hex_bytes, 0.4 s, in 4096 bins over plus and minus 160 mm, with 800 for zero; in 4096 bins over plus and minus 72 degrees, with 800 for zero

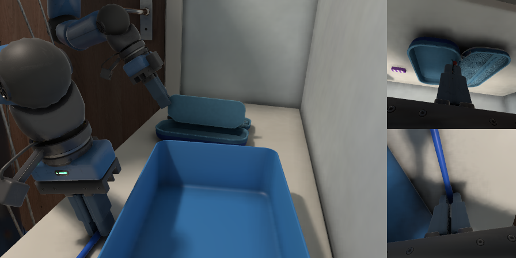R -119 298 397, 22 96 15, -96 19 22, 8. L -61 241 806, 56 82 -12, 22 -1 98, 1. Base. Camera 317, 2 36 93, 100 -4 0

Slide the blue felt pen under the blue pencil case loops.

65871151482F82A87DFFA800800800800800800FF3800800800
